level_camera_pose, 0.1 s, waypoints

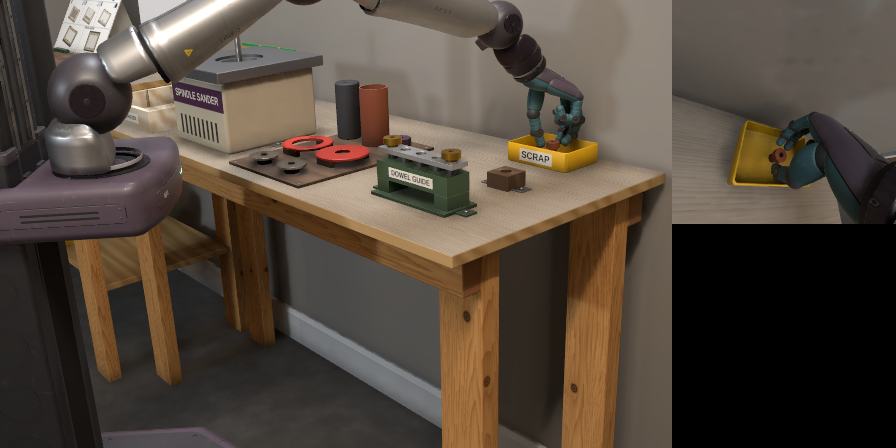R 356 378 1400, 0 100 0, 95 0 30, 27, tips 15 26 125, 24 67 125, 6 68 126, -10 40 66, -22 39 58. Base. Camera 421, -2 34 94, 100 6 0
R589595600500600500595500530027t500500500i500500500m500500500r500500500l500500500 B500500500

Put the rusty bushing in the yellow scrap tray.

R589587600500600500595500530046t500489500i500512500m500511500l501500501 B500500501
